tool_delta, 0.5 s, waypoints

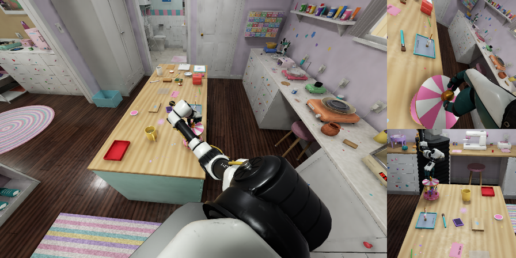R -5 602 620, -2 100 0, 62 1 78, 32, tips 15 23 124, 24 70 125, 6 70 125, -10 40 66, -22 39 59. Base. Head -44 47. Camera 803, 0 73 69, 100 0 0

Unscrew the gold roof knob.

R500499500499499597491t500501500i500494500m500492500r500501499l500500500 B500500500
